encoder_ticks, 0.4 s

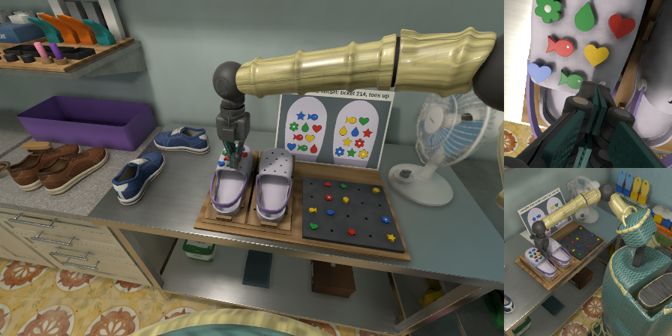R joints 115 0 76 94 -63 -76 -103, 584 281 180, -4 -1 -100, 18 -98 1, 0. Torso joints 659. Base. Camera 128 35 614, 68 29 -67, 39 -92 0
3355,2047,2914,3123,1331,1181,882,0,659,0,0,2048

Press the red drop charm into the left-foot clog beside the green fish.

3381,2151,2876,3172,1314,1198,981,34,660,0,0,2048
